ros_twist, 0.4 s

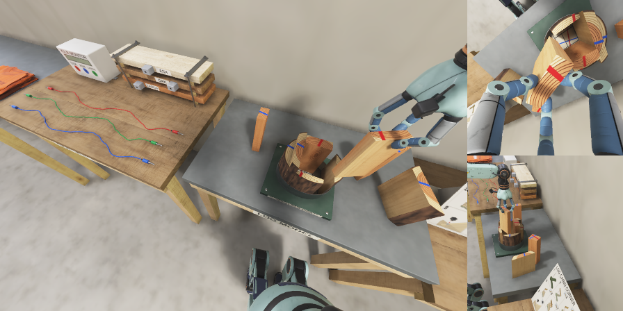R 349 -56 1148, 0 -1 -100, 96 29 -1, 35, tips 0 -19 147, 23 16 146, -23 16 147. Base. Camera 47 226 1417, 54 12 -83, 22 -97 0

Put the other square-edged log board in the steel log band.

twist: {linear: {x: 0.010, y: 0.116, z: -0.002}, angular: {x: 0.00, y: -0.01, z: -0.68}}
gripper: {position: 0.020}
thumb: {thumb_x: 0.000, thumb_y: 0.000, thumb_z: 0.000}
index: {index_x: 0.000, index_y: 0.000, index_z: 0.000}
middle: {middle_x: 0.000, middle_y: 0.000, middle_z: 0.000}
cmd_vel: {linear: {x: 0.000, y: 0.000}, angular: {z: 0.000}}
